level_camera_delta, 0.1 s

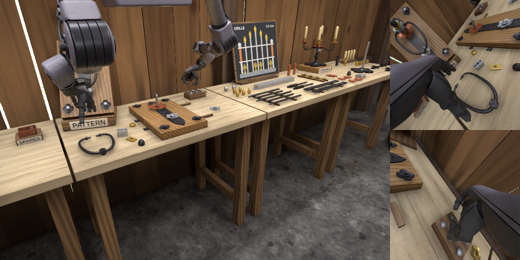R -38 413 1513, -6 100 1, -89 -6 46, 15, tips 15 26 109, 23 68 110, 5 43 74, -11 40 66, -27 38 59. L -423 349 893, 0 100 0, 6 0 -100, 96, tips 15 12 123, 26 -105 124, 5 -106 125, -16 -106 122, -40 -102 103. Base. Camera 1323, -1 43 90, 100 3 0

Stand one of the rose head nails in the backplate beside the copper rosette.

R500507500t500499500i500499500m500500500r500500500l500500500 B500500500
